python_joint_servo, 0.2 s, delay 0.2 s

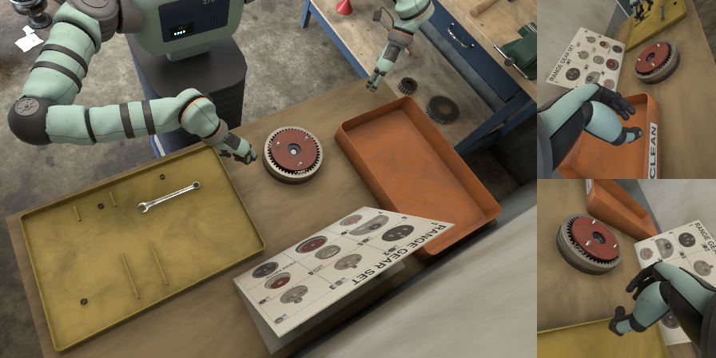R joints 85 58 -70 119 87 -67 56, 470 -52 113, 1 -1 -100, 67 74 0, 17, tips 14 18 91, 14 58 92, 5 37 63. L joints 53 112 -50 110 149 -59 -29, 431 387 168, 1 0 -100, -64 77 0, 20, tips 12 -23 104, 20 -55 106, 6 -56 105. Torso joints 227. Base. Camera 828 -257 890, -32 29 -90, 47 88 12
right.servo_j([1.488, 1.011, -1.221, 2.070, 1.511, -1.173, 0.976])
right.gripper.move(0.017)
right.move_thumb(0.014, 0.018, 0.091)
right.move_index(0.014, 0.058, 0.092)
right.move_middle(0.005, 0.037, 0.063)
left.servo_j([0.929, 1.952, -0.865, 1.914, 2.602, -1.023, -0.515])
left.gripper.move(0.020)
left.move_thumb(0.012, -0.023, 0.104)
left.move_index(0.020, -0.055, 0.106)
left.move_middle(0.006, -0.056, 0.105)
torso.move(0.227)
base.move(0.000, 0.000, 0.000)

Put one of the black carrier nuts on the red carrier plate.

right.servo_j([1.318, 1.268, -1.099, 2.068, 2.031, -1.070, 0.010])
right.gripper.move(0.012)
right.move_thumb(0.014, 0.022, 0.089)
right.move_index(0.015, 0.052, 0.090)
right.move_middle(0.005, 0.037, 0.061)
left.servo_j([0.929, 1.951, -0.865, 1.913, 2.601, -1.025, -0.513])
left.move_thumb(0.013, -0.024, 0.104)
left.move_index(0.020, -0.056, 0.106)
